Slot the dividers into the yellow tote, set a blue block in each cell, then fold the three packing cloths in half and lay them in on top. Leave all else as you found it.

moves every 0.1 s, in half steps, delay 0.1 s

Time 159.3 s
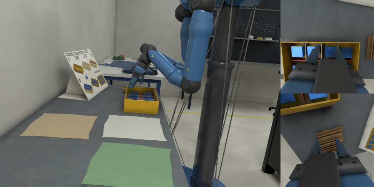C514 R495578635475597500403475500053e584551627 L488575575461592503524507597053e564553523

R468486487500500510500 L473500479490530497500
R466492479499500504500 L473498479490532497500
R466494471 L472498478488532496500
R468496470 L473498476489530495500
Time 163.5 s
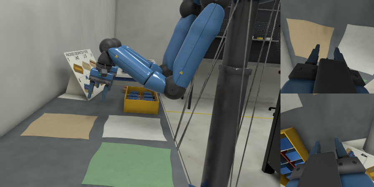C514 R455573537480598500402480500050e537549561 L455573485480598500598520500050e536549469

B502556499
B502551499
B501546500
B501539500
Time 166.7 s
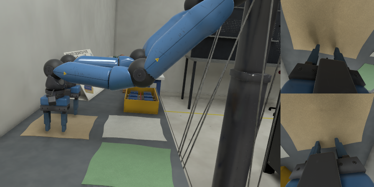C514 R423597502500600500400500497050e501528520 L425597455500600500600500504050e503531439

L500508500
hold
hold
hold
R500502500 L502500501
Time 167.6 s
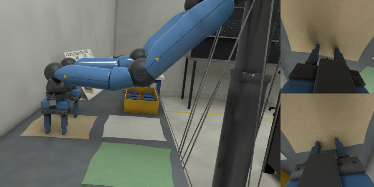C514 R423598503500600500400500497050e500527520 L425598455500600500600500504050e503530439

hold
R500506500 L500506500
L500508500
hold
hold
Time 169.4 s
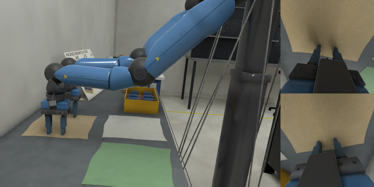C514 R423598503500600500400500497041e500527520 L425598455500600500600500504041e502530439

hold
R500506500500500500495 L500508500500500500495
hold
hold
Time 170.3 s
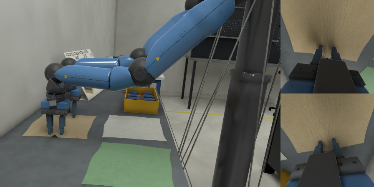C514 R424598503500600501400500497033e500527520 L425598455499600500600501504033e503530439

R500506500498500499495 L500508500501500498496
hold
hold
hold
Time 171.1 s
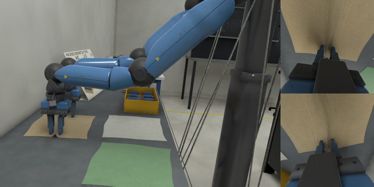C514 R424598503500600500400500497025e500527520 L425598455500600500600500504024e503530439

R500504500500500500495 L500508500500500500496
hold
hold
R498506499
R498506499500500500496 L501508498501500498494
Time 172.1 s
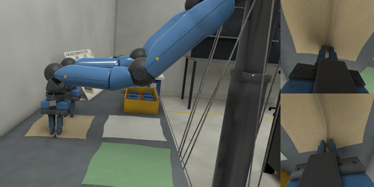C514 R423598502500600500400500497013e500527520 L425598455500600500600500504013e503530439

L501506498
hold
R500504500500500500496 L500508500500500497496
hold
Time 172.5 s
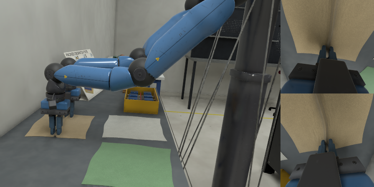C514 R423598502500600500400500497008e500527520 L425598455500600500600500504008e502530439

L501506498500500500500
R500506500
R500506500500500500497 L501506498500500500497
hold
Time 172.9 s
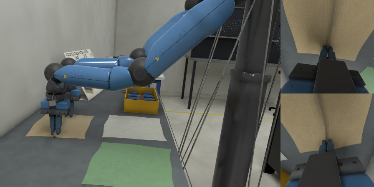C514 R423598502500600500400500497003e500527520 L425598455500600500600500504003e503530439

R500504500500498500504 L500506500500500500504
hold
R500506500500500500495 L500508500501500498495
L500506500
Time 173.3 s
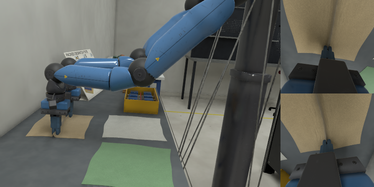C514 R423598502500600500400500497003e500528520 L425598455500600500600500504003e502530439

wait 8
L500508500
hold
hold
hold
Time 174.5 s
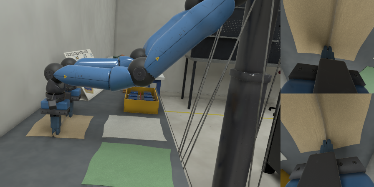C514 R423598502500600500400500497002e500528520 L425598455500600500600500504002e502530439

R500504500 L500504500
R500500500 L500500500
R500492500 L500492500
R502482501 L500482500
R502474501 L501474498
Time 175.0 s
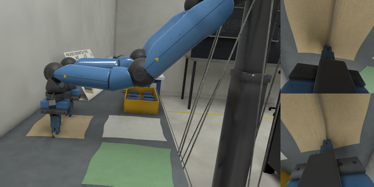C514 R423596503500600500400500497002e501528520 L425596455500600500600500504002e503531439

R502472501 L501470498
R500472500 L501470498500502500500
R500472500 L498470499
R500472500500500497500 L498472499
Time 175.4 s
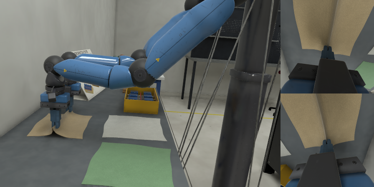C514 R423589502500600500400500497002e502529521 L425589455500600500600500503002e503531439

R500472500 L500472500
R499472502 L501474498
R502478501 L501478498
R500484500 L500484500
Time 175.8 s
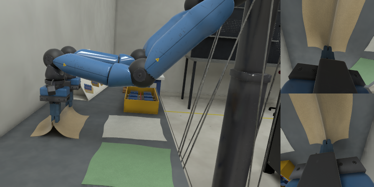C514 R423584502501600499400501497002e501528521 L425585455500600500600500503002e503531439

R500492500 L500490500
R500496500
hold
hold
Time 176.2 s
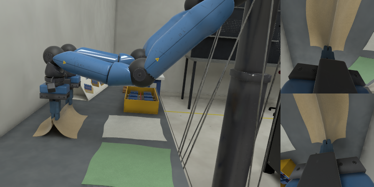C514 R423583502501600500400501497002e501528520 L425583455500600500600500503002e503531439

L501498498
R502490501e500492500 L501490498e500492500
R502474501e500476500 L500474500e500476500
R499460502e500462500 L500460500e500462500
R499450502e500458500 L503450500e500458500
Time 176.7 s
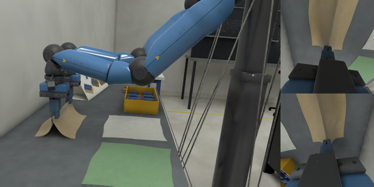C514 R423579502501600500400501497002e501523521 L424579455500600500600500503002e503526439

R502450501e500460500 L503450500e500460500
R502458501e500462500 L503458500e500460500
R502462501e500460500 L500462500e500460500
R500462500e500460500 L500462500e500460500
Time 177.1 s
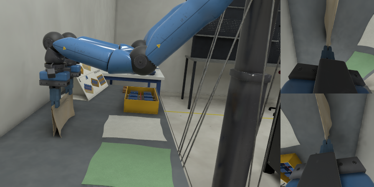C514 R423569503501600500400501497002e501514521 L425569455500600500600500503002e503517439

R500466500e500462500 L500466500e500460500
R500478500e502466501 L501478498e500466500
hold
hold
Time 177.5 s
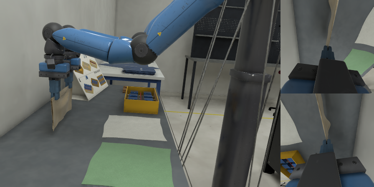C514 R423563502501600500400501497002e501508521 L425563455500600500600500503002e503510439

hold
hold
hold
hold
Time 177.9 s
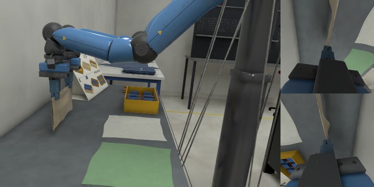C514 R423564502501600500400501497002e501508521 L425564455500600500600500503002e503511439

hold
L500498500
B497496500
B493488500
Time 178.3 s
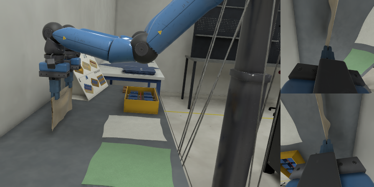C514 R423563502501600500400501497002e501508521 L425563455500600500600500503002e503511439

B488479500
B484472500
B480465500
B478460501
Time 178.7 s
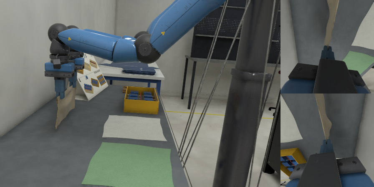C514 R430564514501600500400501497002e508508532 L432564467500600501600500503002e510511451

B476457501
B475456500
B475456500
B476458501
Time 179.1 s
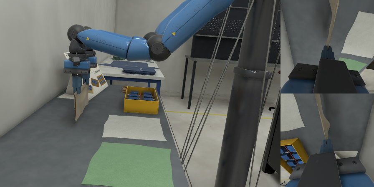C514 R440563531501600500400501497002e519508552 L441563484500600500600500503002e521511470

B478462501
B481467500
B485473500
B488480500
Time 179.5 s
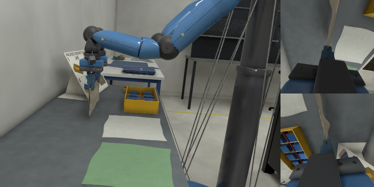C514 R450563549501600499400501496002e527508567 L452563502500600500600500503002e530511485

B493488500
hold
hold
B500500500
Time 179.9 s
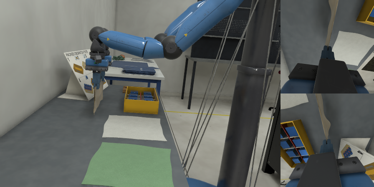C514 R452563552501600499400501496002e529508570 L453563504500600500600500503002e531511488

R500500500 L500500500
R504496508 L504496508
R510492517500500503500 L510490517499500502500
R514486525499500504500 L513486526499500504500
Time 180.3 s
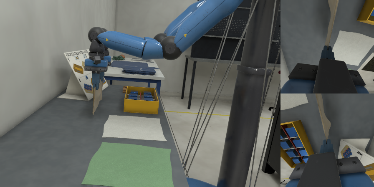C514 R452563553500600500400500496002e530509571 L454563505500600500600500503002e532511489

R519482533499502504500 L516484533500500507500
R521480539500502507500 L519482538500502507500
R523480543501500508500 L520480544500502507500
R525478545501500508500 L521478547500500507500
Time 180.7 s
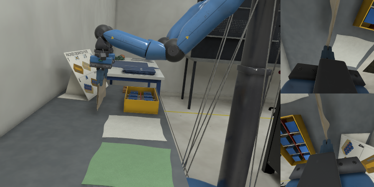C514 R457559561495600500400495497002e537516575 L458559514494600500600506502002e537514492

R524476546500502507500 L523478548500500507500
R524478546500502507500 L523476548500502507500
R525480545500502507500 L524478546501502506500
R526480543501500506500 L525480545501500506500
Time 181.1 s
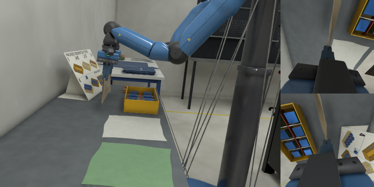C514 R462554571489599499401489498002e544521579 L463554524489599500599511501002e541516496

R527482541501500506500 L527484541500500507500
R534486539501500506500 L532488538
R539492535501502506500 L538492537499502504500
R544496531 L542494534
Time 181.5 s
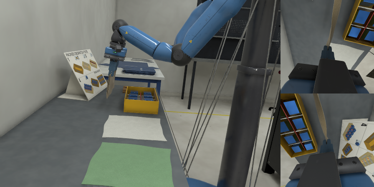C514 R469551580484599500401484499002e552525583 L469551533484599500599516501002e546519499

R547498531500500503500 L547496531500500503500
R546498528500500503500 L546498528500500503500
R546498528 L546500528500500503500
R548500529500500503500 L548500529
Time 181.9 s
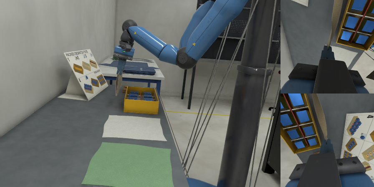C514 R478551586482598500402482499002e561528585 L478551539482598500598518501002e553522500

R546500528 L546500528500500503500
R543500526 L540498526
R534500521500502503500 L534500521499502502500
R522500513 L524500515
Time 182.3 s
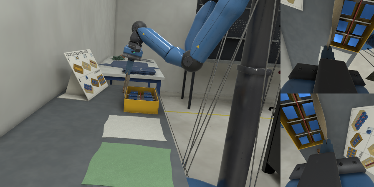C514 R489551592480598500402480500002e570531586 L489551545480598500598520500002e559524501

R513500509500500500500 L514500508
hold
hold
hold
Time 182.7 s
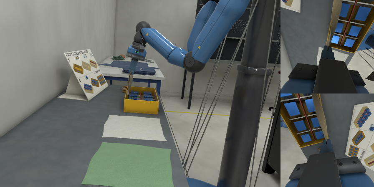C514 R490551593480598500402481500002e572531586 L490551546480598500598520500002e560524501

hold
hold
hold
hold
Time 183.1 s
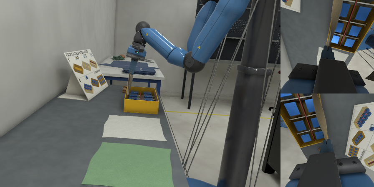C514 R490551593480598500402480500002e572531586 L490551546481598500598519500002e560524501

hold
hold
hold
R501502498 L502502501502500501500
R503504500 L502506501
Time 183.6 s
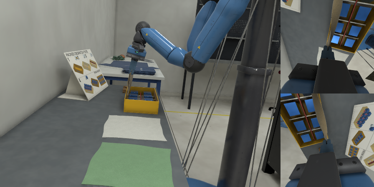C514 R490551593480598500402480500002e572531586 L490551546480598500598520500002e560524501

R504510501 L504510501
R504514501 L504514501
R507518500 L507518500
R509522501499500502500 L509520501499498502500
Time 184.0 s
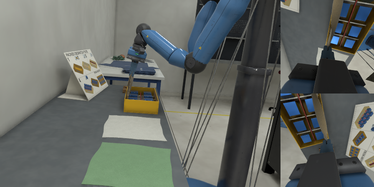C514 R491554593481598500402481500002e574532586 L491554547480598500598520500002e561525500

R510520500500500503500 L512520501500498503500
R513518499500500503500 L513518499500500503500
R516516499499500504500 L516516499499500504500
R517514500499500504500 L517514500499500504500
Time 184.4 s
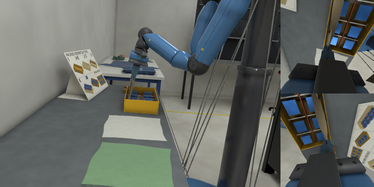C514 R494559593478598500402478500002e580533585 L495559547477597500597523501002e565527498

R519514501501500506500 L517514500501500506500
R517514500501500506500 L517514500
R517514500499500504500 L517514500499500504500
R517514500499500504500 L517514500499500504500
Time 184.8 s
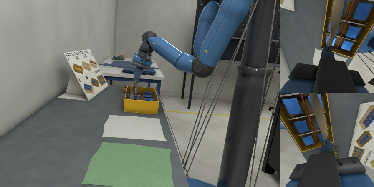C514 R498562593475597500403475499002e587533585 L498562547475597500597525501002e569529495

R517514500501500506500 L517516500501500506500
R517514500501500506500 L516516502501500506500
R517516500499500504500 L517516500499500504500
R517516500499500504500 L517514500499500504500
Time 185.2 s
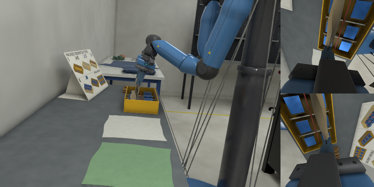C514 R502565593471596500404471500002e594533584 L502566547471596500596529501002e574530493

R517514500499500504500 L517514500499500504500
R517514500501500506500 L517514500501500506500
R517514500501500506500 L517516500501500506500
R517516500499500504500 L517516500
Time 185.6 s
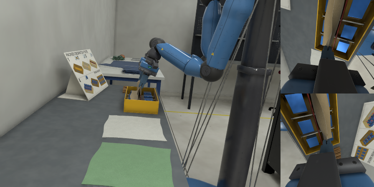C514 R505568593468595500405468499002e601533583 L505569547467595500595533501002e578531490

R517516500499500504500 L517516500499500504500
R517516500499500504500 L517516500499500504500
R516516502499500504500 L516516502499500504500
R514516500501500506500 L514516500500500503500
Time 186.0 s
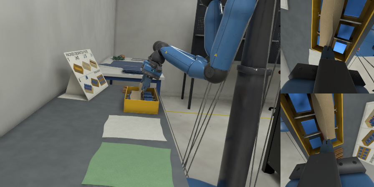C514 R509572594465594500406465500002e607532582 L509572547465594500593535501002e581532487

R516516499 L516516499502500504500
R516516499500500503500 L517516500501500506500
R517516500499500504500 L517516500
R517516500499500504500 L514516500499500504500
